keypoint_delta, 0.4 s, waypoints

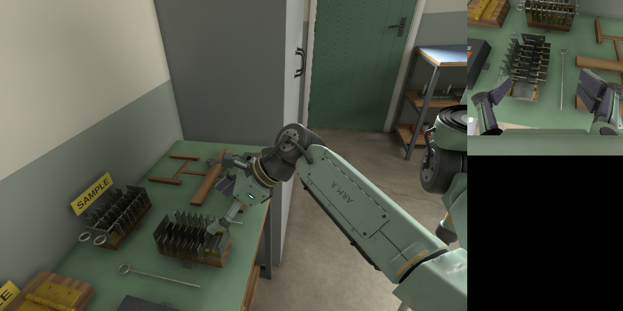R -74 410 421, -71 70 12, 15 -2 99, 112. Base. Camera 1356, -5 54 84, 100 9 0

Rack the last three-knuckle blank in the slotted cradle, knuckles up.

R490475612637560461536555457 B500500500
